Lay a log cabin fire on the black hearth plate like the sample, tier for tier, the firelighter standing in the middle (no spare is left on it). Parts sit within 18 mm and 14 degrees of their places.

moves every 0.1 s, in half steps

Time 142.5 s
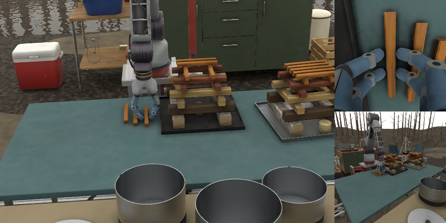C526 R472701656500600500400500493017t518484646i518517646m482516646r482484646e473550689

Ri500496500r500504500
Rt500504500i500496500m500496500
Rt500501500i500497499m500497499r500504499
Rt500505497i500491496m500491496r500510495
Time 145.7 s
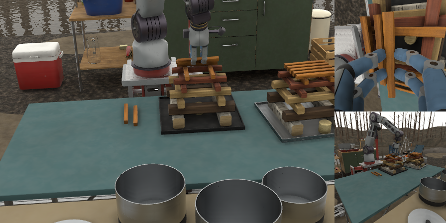C526 R522649659499592540503540408010t518487646i518513646m482513646r482488646e491541708

R500510500500498500500
hold
hold
R500512500
R498524499500502500500t500507497i500490496m500489496r500511496
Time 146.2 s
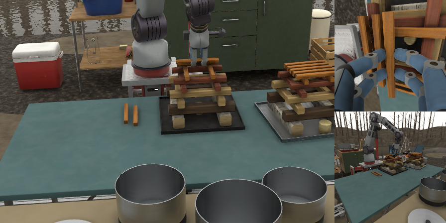C526 R522651659499592540503540408010t518487646i518513646m482513646r482488646e491542707

R498524499t500502499i500496499m500496499r500504499
R500514500t500499500i500501500m500501500r500499500
R500508500
Rt500499500i500501500m500501500
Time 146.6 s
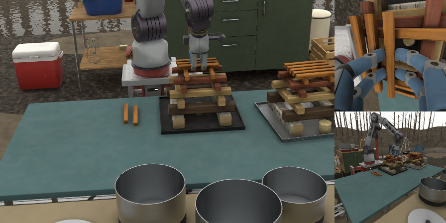C526 R522654659499592540502540408013t518485646i518515646m482515646r482486646e492543705

Rr500499500
Rt500498500i500502500m500502500r500498500
Rt500498500
hold
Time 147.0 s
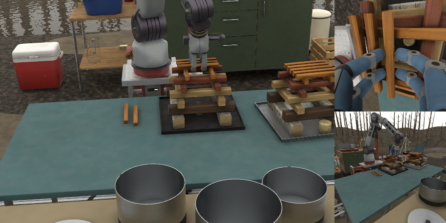C526 R522654659499592540502540408016t518484646i518516646m482516646r482484646e492543705

Rt500499500i500502500m500501500r500498500
Rt500499500m500502500r500498500
Rt500499500i500502500r500498500
hold
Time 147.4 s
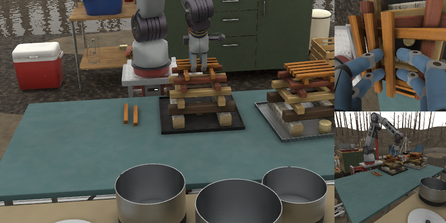C526 R522654659499592540502540408020t518482646i518518646m482518646r482482646e492543705

R500492500r500499500
R496464500500504500500t500499500
R486442501497510501500t500498500i500502500m500501500r500498500
R463452505493520501500
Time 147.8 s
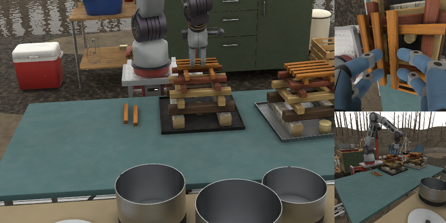C526 R520648659500592539499539408022t518481646i518519646m482519646r482481646e490541709

R442474506493530501500
R431492505492534502500
R428504506492536502500
R427512507489536503500
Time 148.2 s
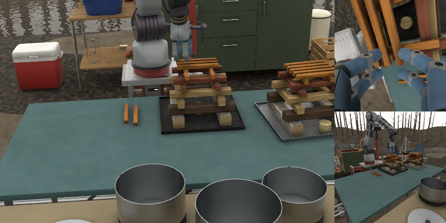C526 R507645660508594532476533409024t518480646i518520646m482519646r482480646e482538719

R430516507491534504500
R432520508491534504500
R431524505493536505500
R433526506492536507500
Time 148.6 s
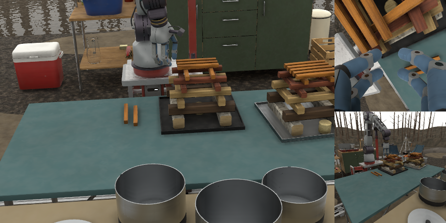C526 R492649661514596523452527416024t518480646i518520646m482519646r482480646e477536725

R435530505492534507500
R436530508492534507500
R437532506493536508500
R439534507493536508500
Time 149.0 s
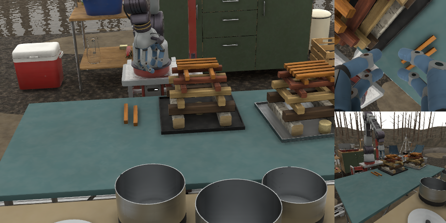C526 R478656662514598514431520431024t518480646i518520646m482519646r482480646e475536727

R440538505493534508500
R442542505494534510500
R445544504494536510500
R447546505495536509500
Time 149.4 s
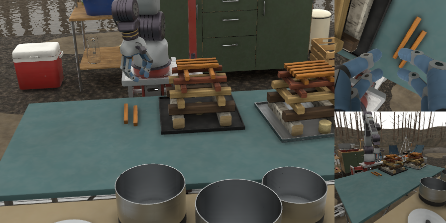C526 R466665663511599506414512451024t518480646i518520646m482519646r482480646e472536725

R450550507495534509500
R456554505497534510500
R461558504497536510500
R467562502499536511500
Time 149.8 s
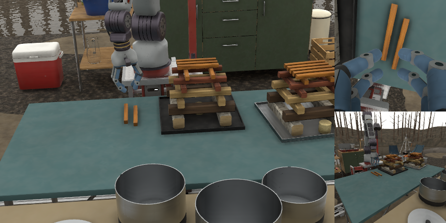C526 R456676664506600502403506475024t518480646i518520646m482519646r482480646e468538717

R474564502499532511500
R483560502498524508500
R492548502497516505500
R497526501
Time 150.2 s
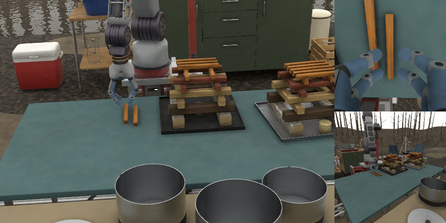C526 R452689664500600500400500493024t518480646i518520646m482519646r482480646e464542706

hold
R500500500
hold
R500506500
R500528500
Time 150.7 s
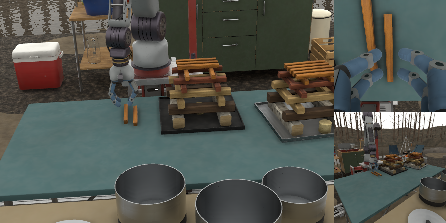C526 R451690664500600499400500494024t518480646i518520646m482519646r482480646e464543704

R499548502
R498548499
R500536500t500501500i500499500m500499500r500502500
R500522500500500500500t500504500i500496500m500496500r500505500
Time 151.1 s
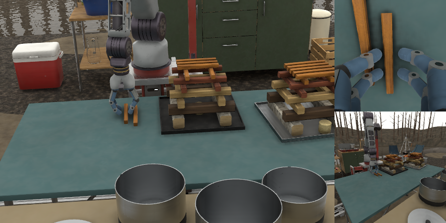C526 R451699664500600500400500494024t518480646i518520646m482519646r482480646e461547695

R500512500i500492500
Rt500504500i500496500m500496500r500505500
Rt500504500i500496500m500496500r500505500
Ri500497500m500496500
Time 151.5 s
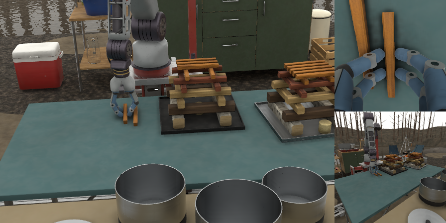C526 R451701664500600500400500494014t518485646i518515646m482515646r482485647e460548693

Ri500499500m500499500r500501499
Rt500503499i500494498m500494498r500507497
Rt500507497i500488495m500488495r500513495
R500494500t500510496i500484493m500484493r500517493
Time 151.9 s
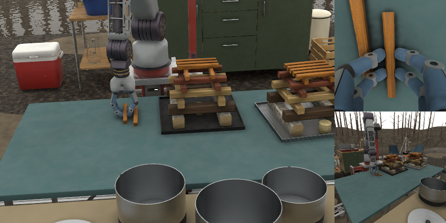C526 R451701664500600500400500494011t518486646i518513646m482514646r482487646e460548693

R500464500501496498500r500515494
R502434501501490498500t500509496i500486494
R507420499500480496500
R514424496502470492500
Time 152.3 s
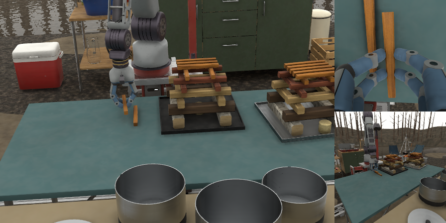C526 R452689664502600500401502486010t518487646i518513646m482514646r482488646e464542705

R519426495503466490500
R526428494503464490500
R533432493503464490500
R539436492503464490500
